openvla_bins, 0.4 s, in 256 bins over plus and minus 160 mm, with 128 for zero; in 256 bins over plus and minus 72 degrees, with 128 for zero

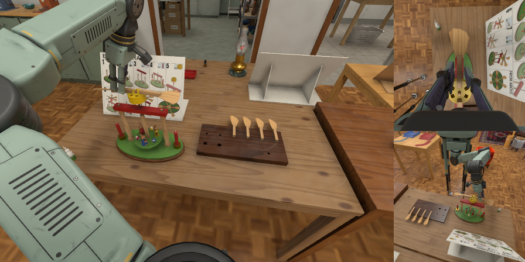R -252 -153 588, -34 63 70, 19 -68 70, 22. Base. Camera 592, 0 -72 -69

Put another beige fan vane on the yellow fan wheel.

130 125 124 128 128 128 48 128 128 128
